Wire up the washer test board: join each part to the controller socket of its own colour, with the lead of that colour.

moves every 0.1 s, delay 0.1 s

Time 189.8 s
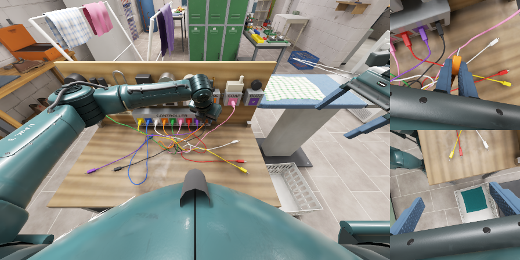C549 R600565317456590500500500600110e634534245 L515600350518592534587501450012e431548310 E500549

L508489510500482500500
L508489510501482500500
L507491511501483500500
L505494513502484499500
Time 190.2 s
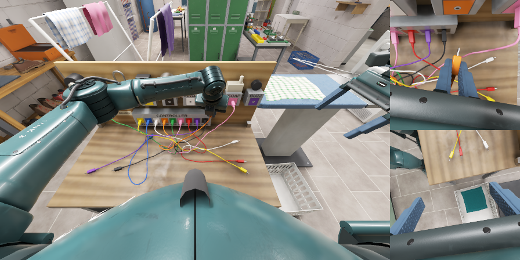C549 R600565317456590500500500600110e634534245 L518595355509592538597501476012e440545311 E500549

L504497515504486499500
L502501517506489499500e512497500
L501504516506492500500
L500504513504494500500
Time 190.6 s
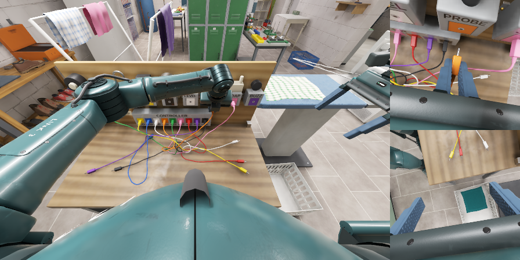C549 R600565317456590500500500600110e634534245 L520595361502589545600500496012e447544311 E500549

L500503508503497500500
hold
hold
L500500500
